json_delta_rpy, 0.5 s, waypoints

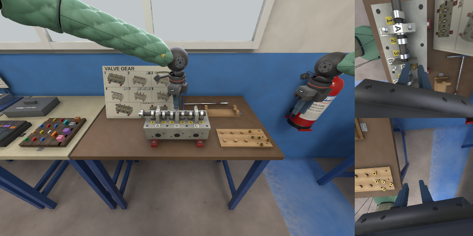R 653 -563 151, 0 0 -100, 14 -99 0, 28. L 690 -3 163, 0 0 -100, 95 -31 0, 21. Base. Head 0 39. Camera 147 -5 531, 77 0 -64, 0 -100 0

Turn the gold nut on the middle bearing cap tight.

{"right": {"position": {"x": 0.1, "y": 0.0, "z": 0.3}}, "left": {"position": {"x": 0.0, "y": 0.2, "z": -0.5}, "rotation": {"roll": 0.1, "pitch": 0.0, "yaw": 0.0}, "grip": 0.00}}
